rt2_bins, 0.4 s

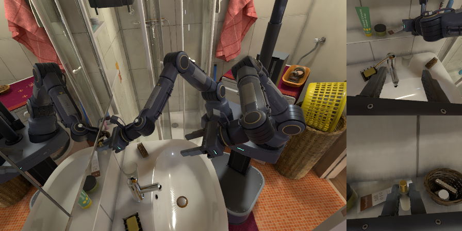R 701 -364 234, 63 -63 -45, -70 -71 0, 15. L 547 -17 361, 37 -76 -53, -90 -44 0, 60. Camera 853 222 823, -55 -53 -65, -65 75 -6

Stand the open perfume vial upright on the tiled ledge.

0 133 123 117 128 128 128 254 128 128 128 128 128 128 117
